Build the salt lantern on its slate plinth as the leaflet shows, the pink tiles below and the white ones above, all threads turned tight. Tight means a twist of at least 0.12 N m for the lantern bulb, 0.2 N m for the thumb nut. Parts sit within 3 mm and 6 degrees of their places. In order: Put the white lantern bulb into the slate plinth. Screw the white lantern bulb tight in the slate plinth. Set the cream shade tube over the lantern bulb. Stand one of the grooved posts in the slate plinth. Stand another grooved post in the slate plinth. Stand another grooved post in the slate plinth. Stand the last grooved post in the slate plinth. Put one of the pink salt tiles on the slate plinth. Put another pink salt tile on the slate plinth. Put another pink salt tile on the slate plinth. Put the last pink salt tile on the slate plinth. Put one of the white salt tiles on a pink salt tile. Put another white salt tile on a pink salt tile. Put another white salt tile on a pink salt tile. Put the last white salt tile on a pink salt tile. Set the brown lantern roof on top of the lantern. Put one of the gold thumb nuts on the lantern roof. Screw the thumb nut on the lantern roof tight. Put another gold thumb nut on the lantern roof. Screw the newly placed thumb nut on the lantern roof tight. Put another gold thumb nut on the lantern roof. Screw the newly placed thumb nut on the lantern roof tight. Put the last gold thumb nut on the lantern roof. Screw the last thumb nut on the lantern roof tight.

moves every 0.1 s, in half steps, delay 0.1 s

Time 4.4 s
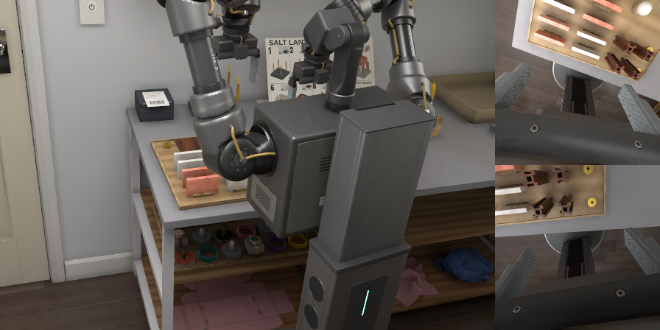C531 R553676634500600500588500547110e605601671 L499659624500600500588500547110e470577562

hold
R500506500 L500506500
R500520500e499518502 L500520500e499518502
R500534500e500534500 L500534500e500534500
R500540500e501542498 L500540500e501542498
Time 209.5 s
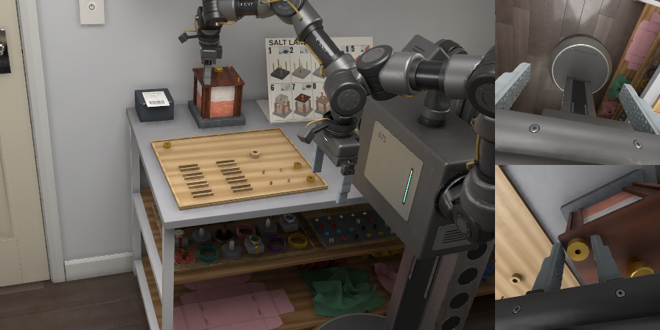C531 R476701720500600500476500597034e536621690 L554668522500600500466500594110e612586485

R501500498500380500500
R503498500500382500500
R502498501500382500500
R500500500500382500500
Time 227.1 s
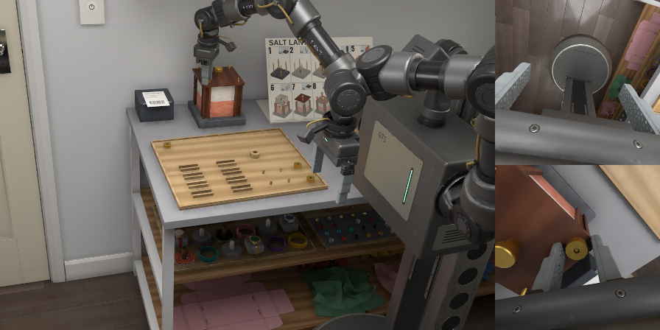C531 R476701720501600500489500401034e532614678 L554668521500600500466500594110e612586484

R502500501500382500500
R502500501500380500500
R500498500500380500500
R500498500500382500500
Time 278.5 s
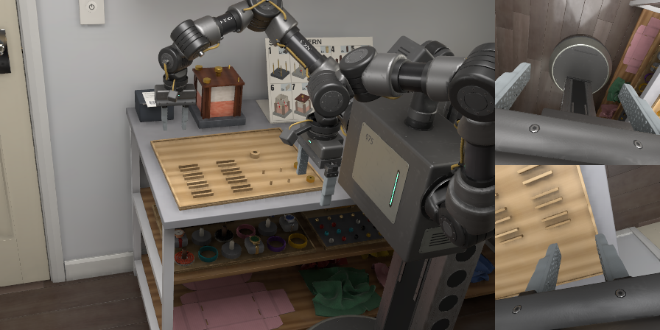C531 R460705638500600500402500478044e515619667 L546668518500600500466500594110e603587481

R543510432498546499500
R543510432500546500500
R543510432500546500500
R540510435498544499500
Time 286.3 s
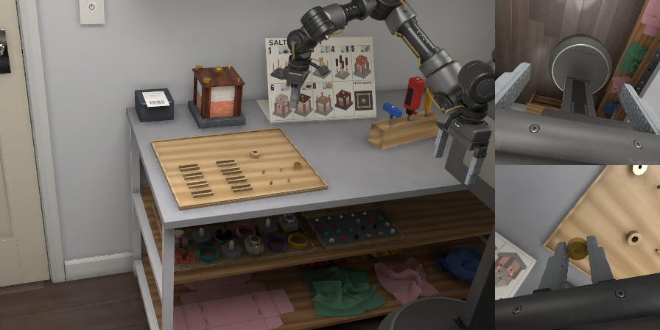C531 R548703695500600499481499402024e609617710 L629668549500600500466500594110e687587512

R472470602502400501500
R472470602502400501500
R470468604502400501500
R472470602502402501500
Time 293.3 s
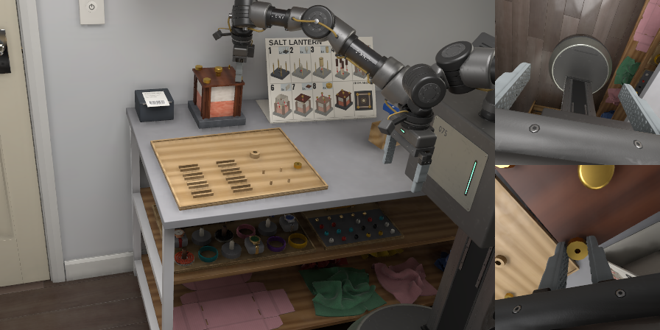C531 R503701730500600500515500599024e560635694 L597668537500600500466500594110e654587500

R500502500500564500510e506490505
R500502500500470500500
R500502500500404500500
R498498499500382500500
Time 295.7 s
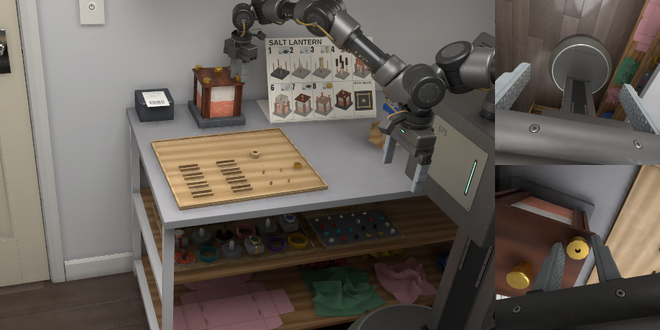C531 R503701729500600500584500446034e563627691 L597668537500600500466500594110e654586500

R500500500500380500500
R501500498498382499500
R501500498498434499479
R500500500500528500500
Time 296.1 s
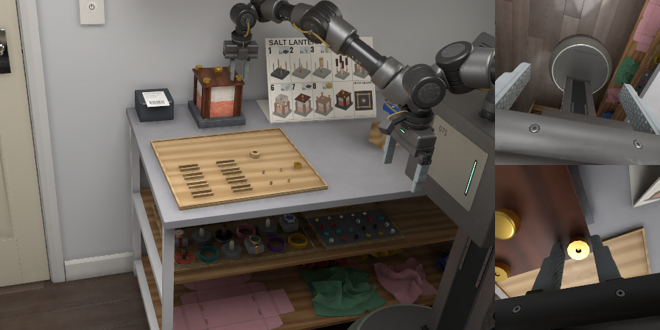C531 R503701729500600501596500528034e561634695 L597668537500600500466500594110e654586500

R501500498500596500500
R500498497499620502500
R500498497499622502500
R498498496500622500500
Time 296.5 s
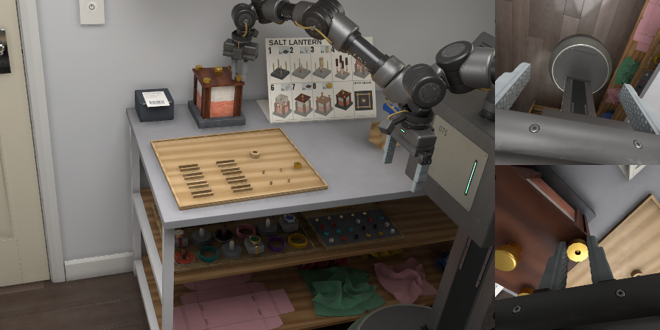C531 R503701730500600500593500463024e562630693 L597668537500600500466500594110e654586500

R497498498500622500500
R497498498499622502500
R497498498499622502500
R496498499500622500500
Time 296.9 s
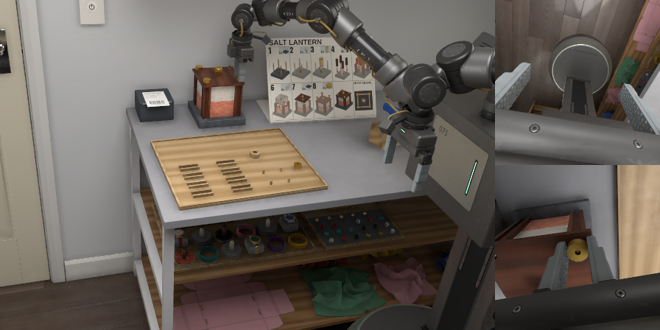C531 R503701730501600500530500405024e564625691 L597668537500600500466500594110e654586500

R496498499502622501500
R496498499502624501500
R494498501502622501500
R494498501502622501500
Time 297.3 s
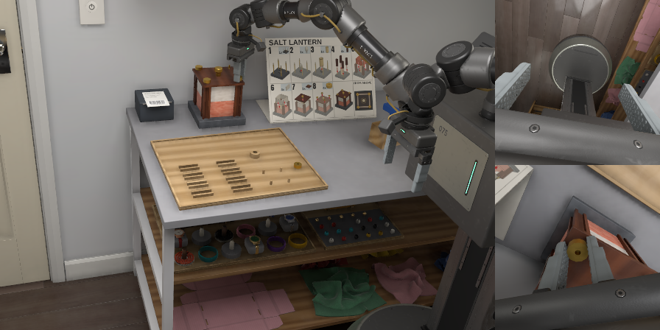C531 R503701729501600500445500417024e566623691 L597668537500600500466500594110e654586500

R496498502502622501500
R496498502502622501500
R496498502502624501500
R499498502502622501500
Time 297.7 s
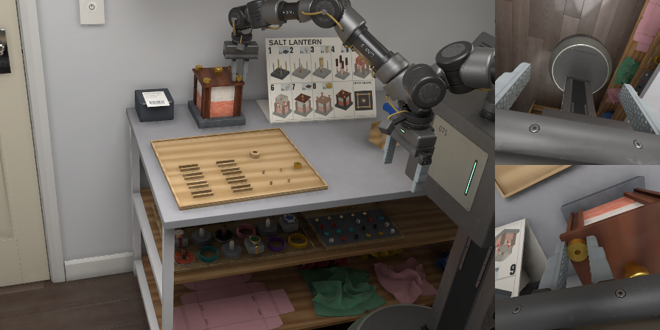C531 R503701729500600499400500490024e567623692 L597668537500600500466500594110e654586500

R499498502502624501500
R499498502500622500500
R499498502500622500500
R500498500500622500500
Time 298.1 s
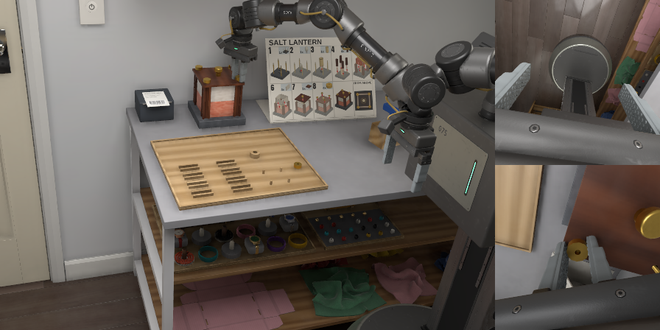C531 R503701729500600500430500572024e566626694 L597668537500600500466500594110e654586500

R500498500500622500500
R500498500500622500500e488520499
R502498501500622500500
R503498500500622500500
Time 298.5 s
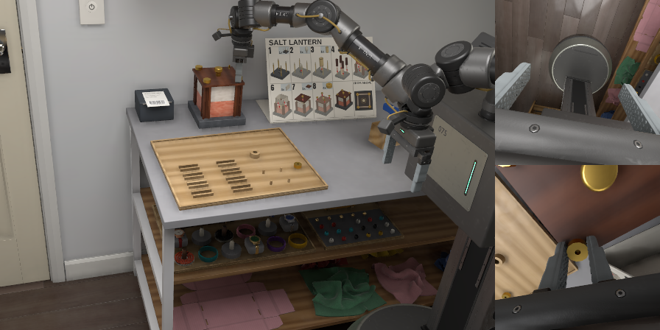C531 R503701730500600500512500599024e564630695 L596668537500600500466500594110e654587500

R501498498500594500510
R501498498500546500500
R501498498500514500500
hold
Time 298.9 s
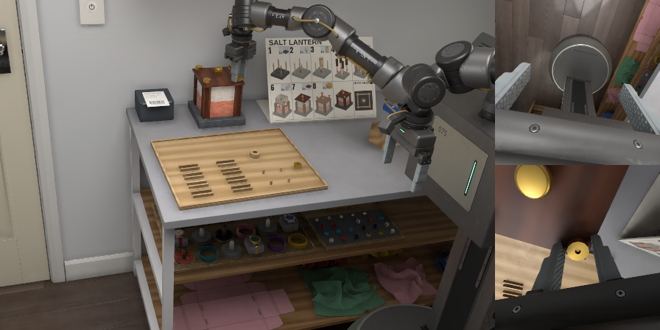C531 R503701730500600500563500578034e561635694 L597668537500600500466500594110e654587500

hold
hold
hold
hold
R500500500500450500500
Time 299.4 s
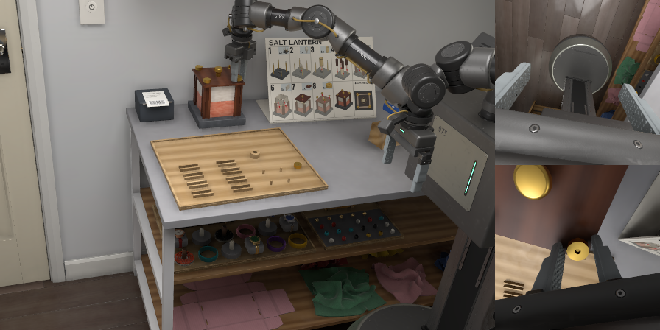C531 R503701730500600500563500578034e561635694 L597668537500600500466500594110e654587500

R500500500500400500500
R501498498500380500500
R501498498500382500500
R500498500500382500500
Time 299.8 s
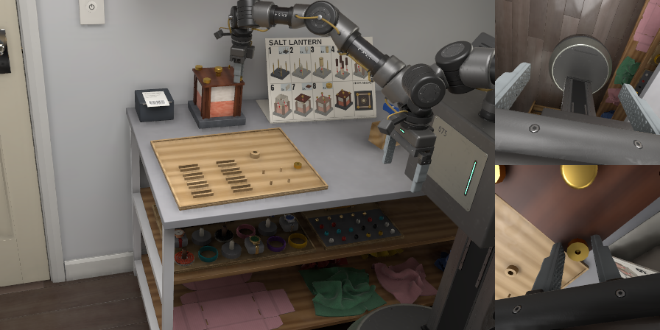C531 R503701729500600500509500600034e563631694 L597668537500600500466500594110e654587500

R500500500500380500500
R500500500499380502500
R500498500499380502500
R502498501502380501500
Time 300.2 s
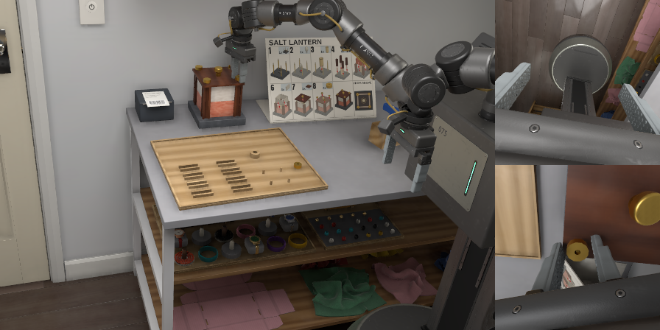C531 R503701729500600500429500570034e566626694 L596668537500600500466500594110e654587500

R500500500502380501500
R500500500500380500500
R500500500500382500500
R500500500500382500500
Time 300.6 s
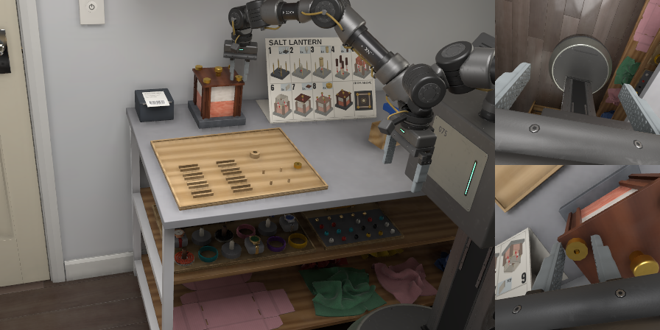C531 R503701729500600500401500488034e567623692 L597668537500600500466500594110e654587500

R500498500499382502500
R500498500499380502500
R500500500500380500500
R500500500500380500500
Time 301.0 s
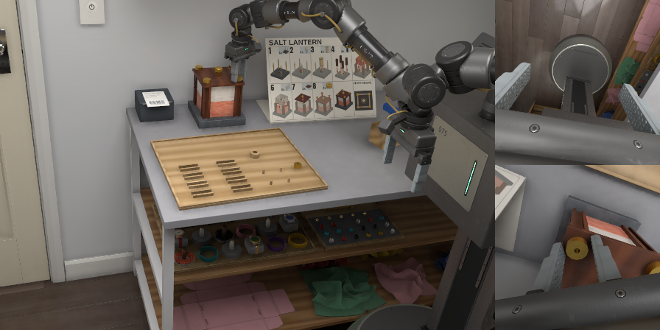C531 R503701729500600500446500416034e566623691 L597668537500600500466500594110e654587500

R500500500500382500500
R500500500500382500500
R500498500500380500500
R501500498498380499500
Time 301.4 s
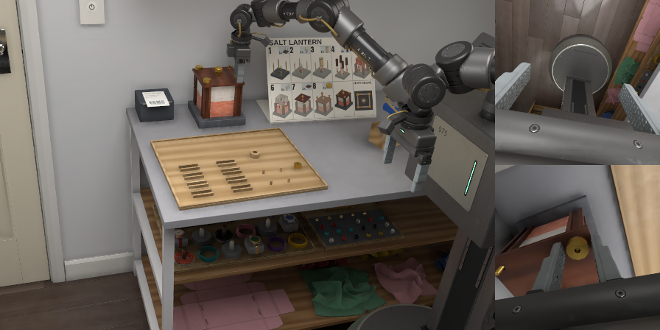C531 R503701730500600501532500405034e565625690 L597668537500600500466500594110e654587500

R500500500498380499500
R502500501500382500500e489528517
R502500501499382502500
R501500498498382499500
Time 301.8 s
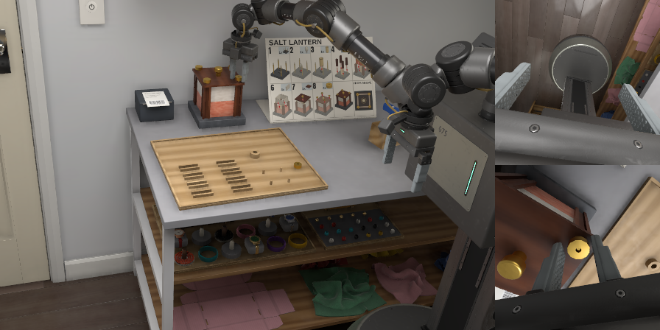C531 R503701730500600501594500466034e562629692 L597668537500600500466500594110e654587500

R501500498498396499479
R500500500500480500500
R500500500500570500500
R500498497499612502500
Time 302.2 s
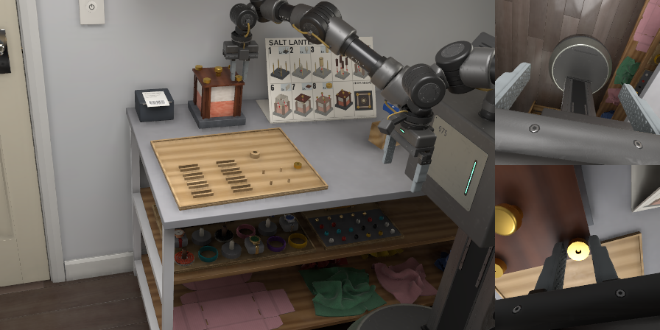C531 R503701730500600501597500524025e561634695 L596668537500600500466500594110e654587500

R500498497499620502500
R500498497500622500500
R498498496500622500500
R497498498499622502500
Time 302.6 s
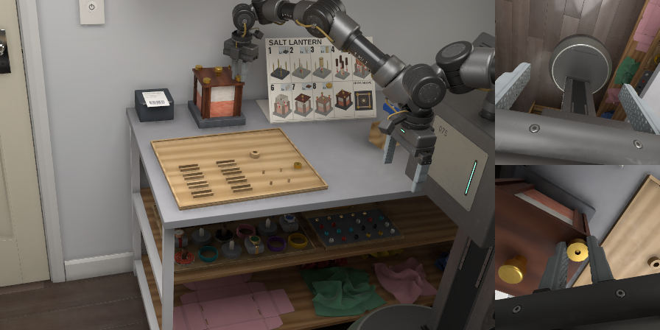C531 R503701730500600500582500443024e563628691 L597668537500600500466500594110e654587500

R497498498499620502500
R497498498500622500500
R496498499500622500500
R496498499502624501500
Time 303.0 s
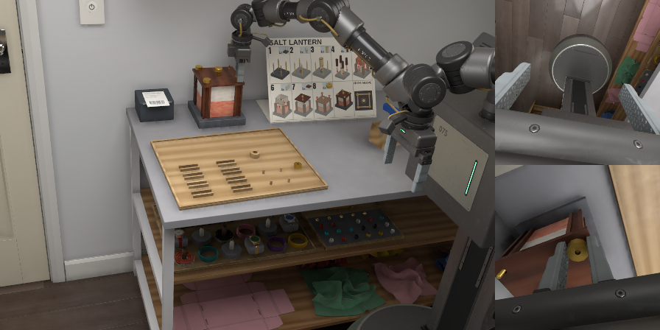C531 R503701730501600500508500400024e565624691 L597668537500600500466500594110e654587500

R496498499502622501500
R494498501502622501500
R496498502502622501500
R496498502502622501500
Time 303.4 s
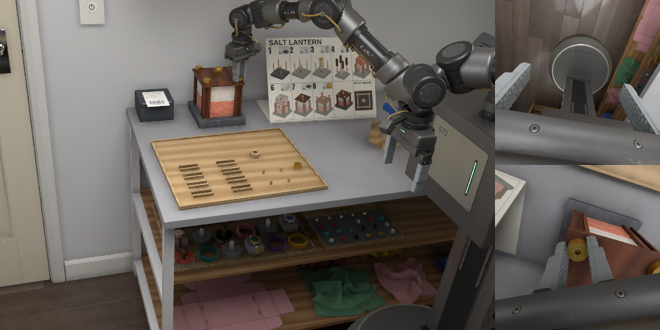C531 R503701729501600499427500432024e566623692 L597668537500600500466500594110e654587500

R496498502502620501500
R496498502502622501500
R499500502502622501500
R499500502502622501500
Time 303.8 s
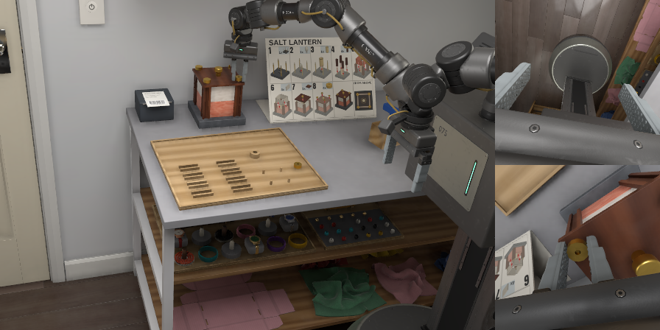C531 R503701729500600499401500514024e567624693 L597668537500600500466500594110e654587500

R499500502500622500500
R499498502500622500500
R502498501500620500500
R502498501500620500500e489520501
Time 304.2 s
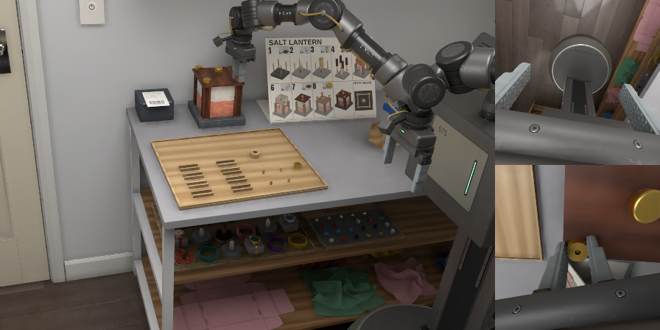C531 R503701729500600500449500586024e565628695 L596668537500600500466500594110e654587500

R502498501500622500500
R503498500500620500500
R501498498500604500510
R501498498500520500500
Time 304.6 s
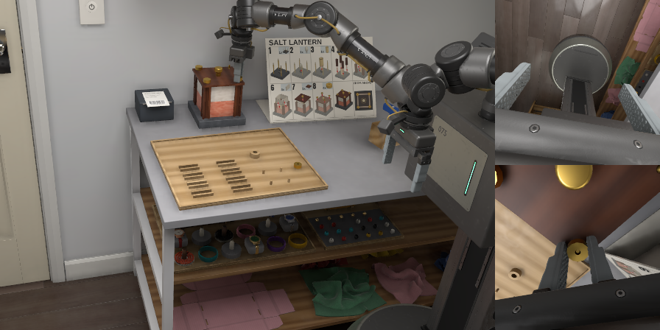C531 R503701730500600500536500593024e562633695 L596668537500600500466500594110e654587500

R501498498500430500500
R501498498500388500500
R501500498500380500500
R500500500500378500500
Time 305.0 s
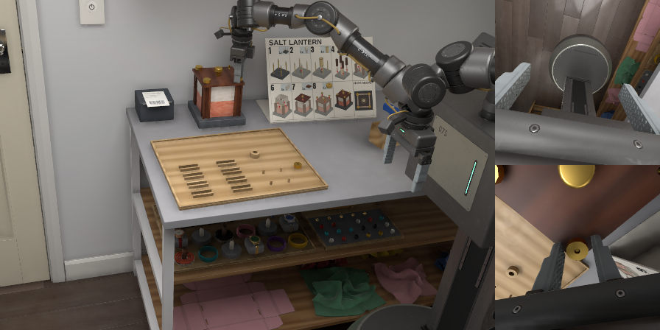C531 R503701730500600500511500599034e563631695 L597668537500600500466500594110e654587500

R500500500500382500500
R500500500500380500500
R500498500500380500500
R501500498500382500500
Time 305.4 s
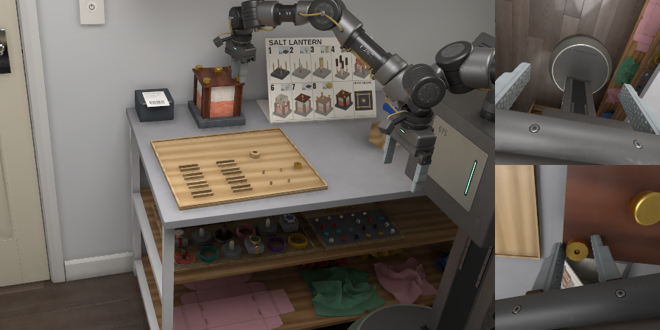C531 R503701729500600500429500570034e565627694 L597668537500600500466500594110e654587500

R500500500499380502500
R500498500499382502500
R502498501500380503500
R500500500500382503500
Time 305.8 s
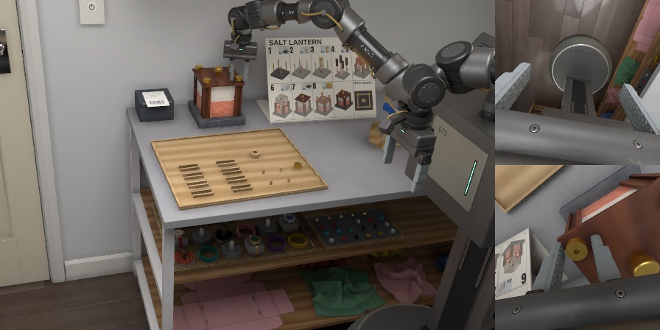C531 R503701729501600500401500488034e567624693 L597668537500600500466500594110e654587500

R500500500500382500500
R500500500500382500500
R500500500500382500500
R500500500500380500500
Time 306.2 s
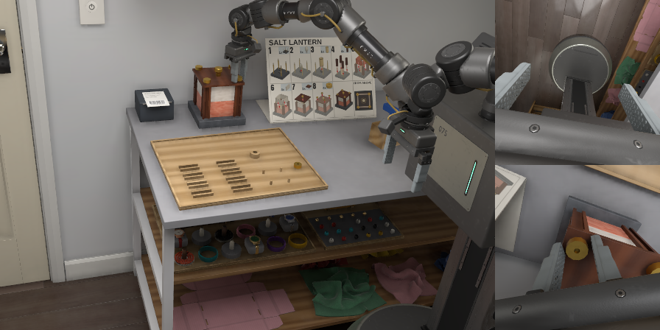C531 R503701729500600500446500416034e566623691 L597668537500600500466500594110e654587500

R500498500500382500500
R500498500500380500500
R500498500499380502500
R501500498498382499500e488524509
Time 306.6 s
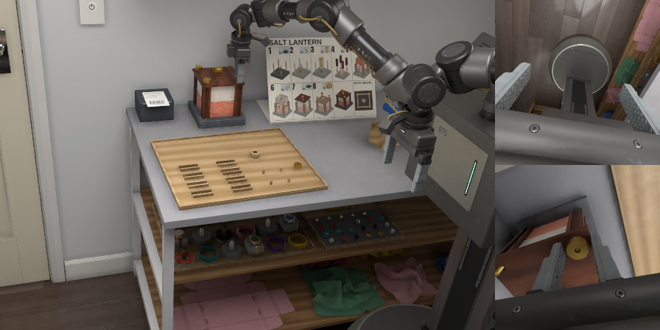C531 R503701730500600501532500405034e565624690 L597668537500600500466500594110e654587500

R500500500500382500500
R500502500500382500500
R500500500498380499500
R503500500498380499500
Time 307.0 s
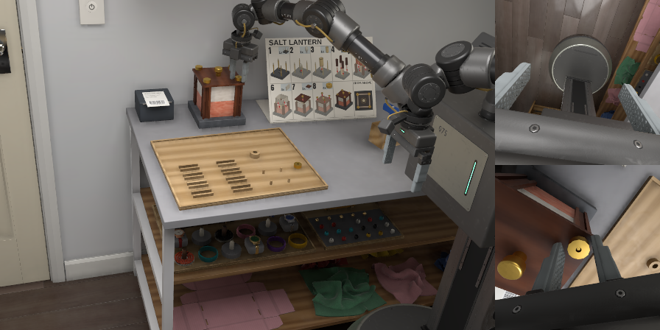C531 R503701729500600501594500465034e562629691 L597668537500600500466500594110e654587500

R502500501498390499484
R501500498500430500500
R501500498500472500500
R500500497
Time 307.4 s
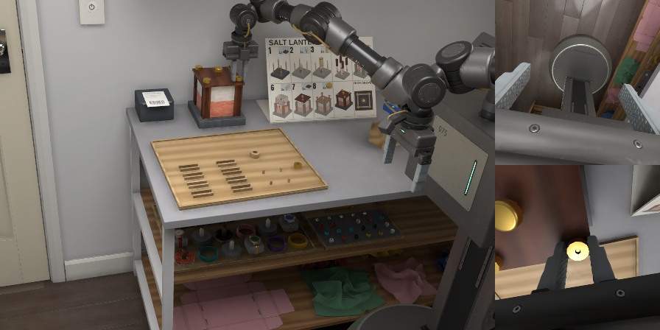C531 R503701730500600501592500538025e561635695 L597668537500600500466500594110e654587500

hold
R500500497498502499492
hold
hold
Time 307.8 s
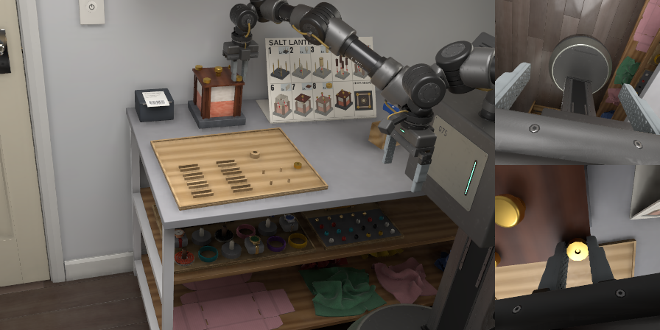C531 R503701730500600501591500541024e561636696 L597668537500600500466500594110e654587500

hold
R500500497500550500500
R500500497500600500500
R500500497500620500500
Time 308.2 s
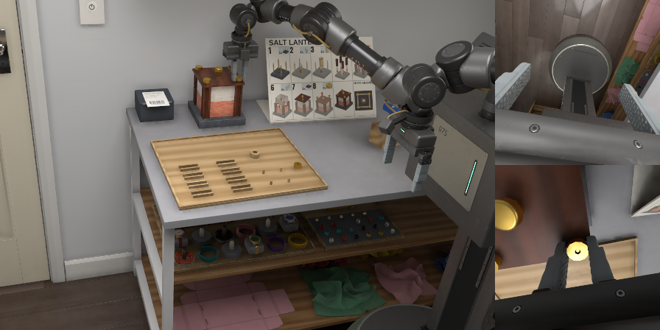C531 R503701730500600500596500528024e561635695 L597668537500600500466500594110e654587500

R500500497500622500500
R500500497500620500500
R498500499500622500500
R497500498500622500500
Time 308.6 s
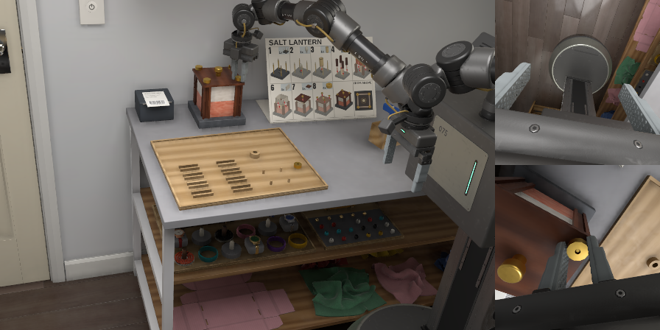C531 R503701730501600500583500444024e563628692 L597668537500600500466500594110e654587500

R497500498502624501500
R497500498502624501500
R496500499502622501500
R497500500502622501500
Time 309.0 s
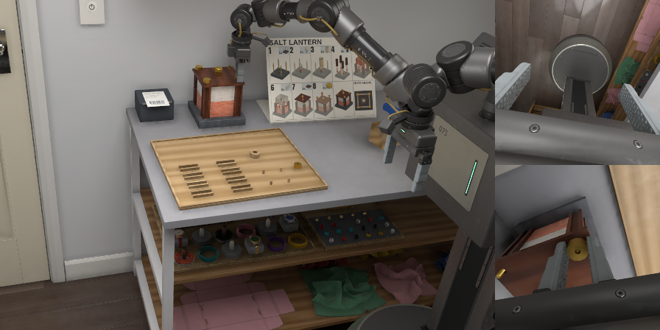C531 R503701730501600500508500400024e565624691 L597668537500600500466500594110e654587500

R497500500502622501500
R497500500502620501500
R497500500502622501500
R497500500500624500500
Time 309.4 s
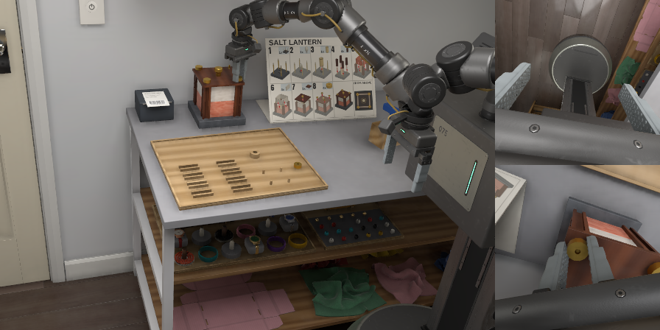C531 R503701729500600500428500431024e567623692 L597668537500600500466500594110e654587500

R497500500500622500500
R497500500500622500500
R499500502500624500500
R499500502500624500500
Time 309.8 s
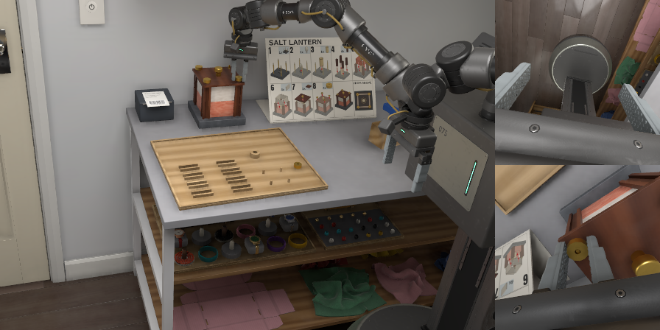C531 R503701729500600499401500513024e567624693 L597668537500600500466500594110e654587500

R499500502500622500500
R499500502500622500500e493512502
R500500500500622500500
R500500500500622500500
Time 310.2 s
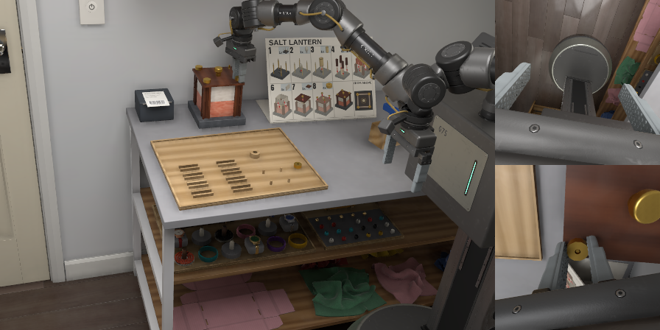C531 R503701729500600500448500585024e566627695 L597668537500600500466500594110e654587500

R500500500500622500500
R500500500500622500500
R501500498500606500510
R501500498500520500500
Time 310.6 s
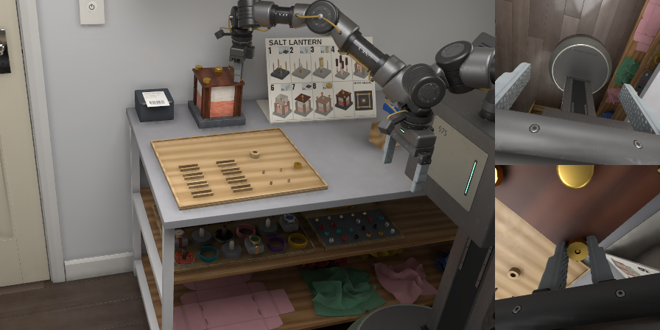C531 R503701730500600500535500594024e563632695 L597668537500600500466500594110e654587500

R501500498500432500500
R501498498500388500500
R501498498500380500500
R500500500500380500500
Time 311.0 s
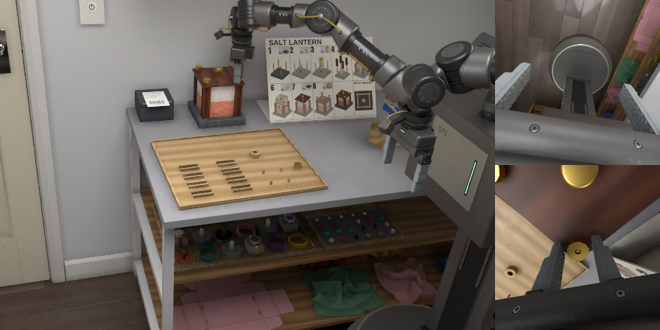C531 R503701729500600500509500600034e564630695 L597668537500600500466500594110e654587500

R500500500500380500500
R500500500500380500500
R502498501500380500500
R502498501500382500500
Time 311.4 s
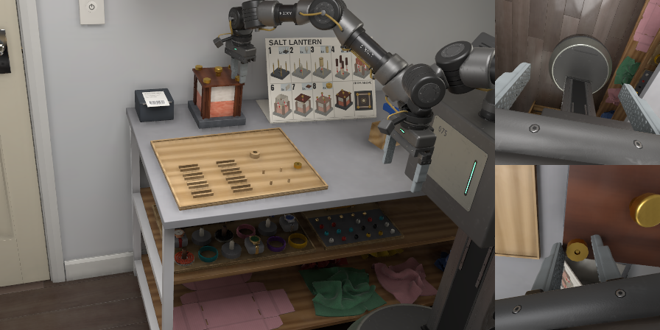C531 R503702729500600500428500569034e566626694 L597668537500600500466500594110e654587500

R500500500499380502500
R500500500499380502500
R500500500502382501500
R500498500502382501500
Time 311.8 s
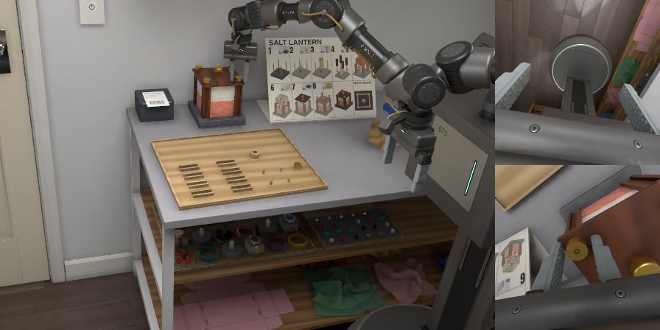C531 R503701730500600499401500487034e567624693 L597668537500600500466500594110e654587500

R501498498500380500500
R501500498500380500500
R500500500500380500500
R500500500498380499500
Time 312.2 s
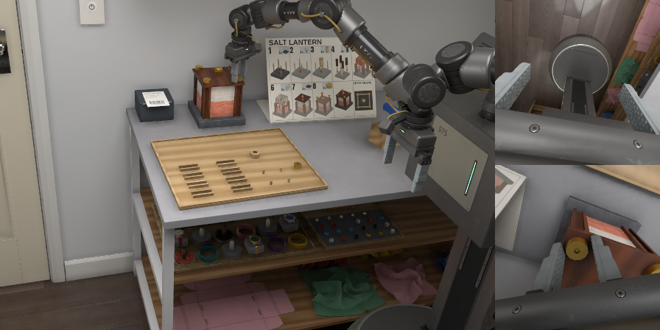C531 R503701729500600500448501415034e566623691 L597668537500600500466500594110e654587500

R500500500498382499500
R500500500499380502500
R500498500499380502500
R500500500500382500500
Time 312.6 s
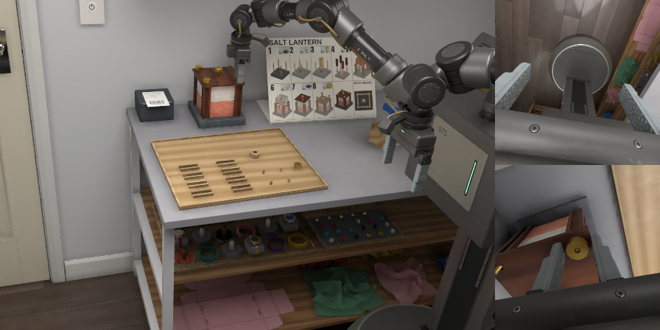C531 R503701730500600500534500406034e564625690 L596668537500600500466500594110e654587500

R500500500500396500484
R500500500498476499500
R500500500498564499500
R498500499499606502500
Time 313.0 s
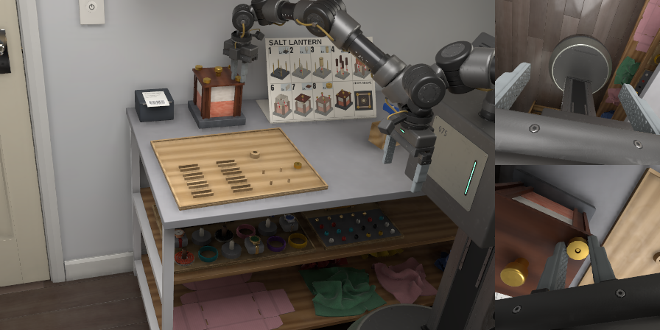C531 R503701730501600500581500442025e563627691 L597668537500600500466500594110e654587500

R498500499500614500500
R500500500500614500492
R500500500500616500500
R498500499500614500500
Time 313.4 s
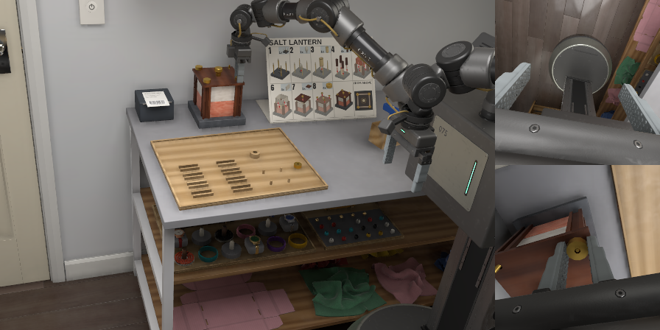C531 R503701729501600500515500401024e565624691 L597668537500600500466500594110e654587500

R498500499500612500500
R498500499502610501500
R498500499502612501500
R498500499500614500500
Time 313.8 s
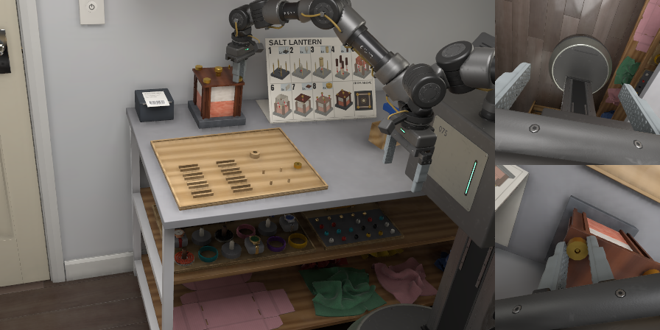C531 R503701729500600500437500422024e567623691 L597668537500600500466500594110e654587500

R498500499500614500500
R498500499500612500500
R498500499500612500500
R498500499500614500500
